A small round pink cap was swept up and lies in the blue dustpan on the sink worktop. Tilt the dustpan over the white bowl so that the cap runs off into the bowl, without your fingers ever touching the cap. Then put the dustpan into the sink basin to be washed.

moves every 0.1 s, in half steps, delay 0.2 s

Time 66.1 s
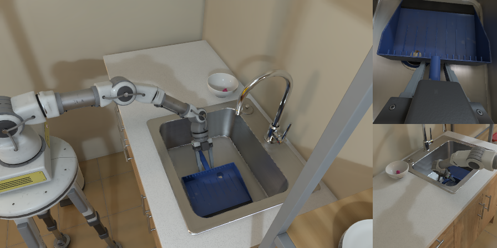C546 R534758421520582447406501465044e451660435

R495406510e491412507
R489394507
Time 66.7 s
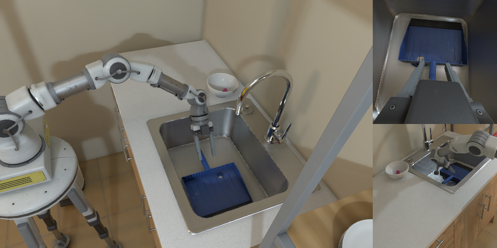C546 R532733423521582447406501465057e448638438

R473402489
R477420490
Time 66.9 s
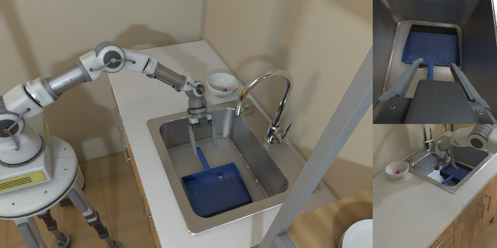C546 R529723423521582447406501465080e445629438

R483438494
R490464497
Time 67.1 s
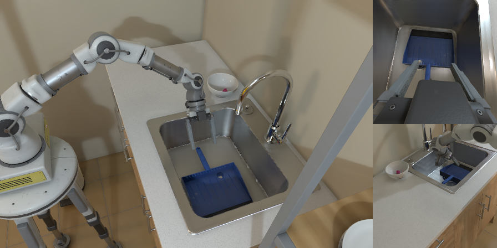C546 R527713421521582447407501465080e442620438

hold
hold
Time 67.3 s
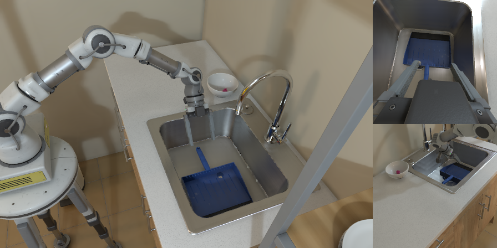C546 R525708421521582447406501465080e440615437

hold
hold
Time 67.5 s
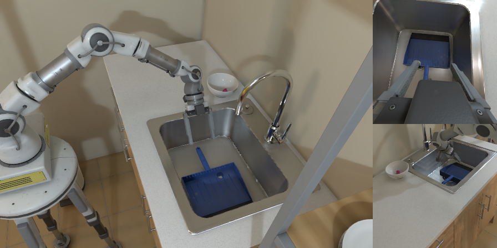C546 R525707421521582447406501465080e439613437

hold
hold
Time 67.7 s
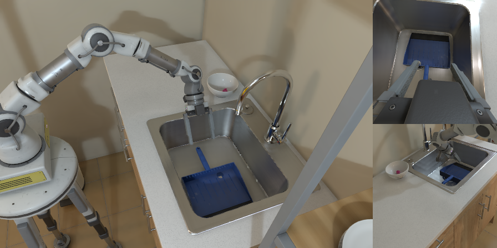C546 R525707421521582446406500465080e439614437

hold
hold
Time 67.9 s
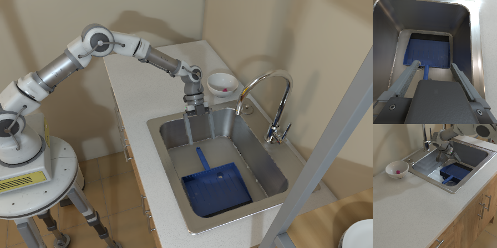C546 R525707421520582446406500465080e439614437

hold
hold
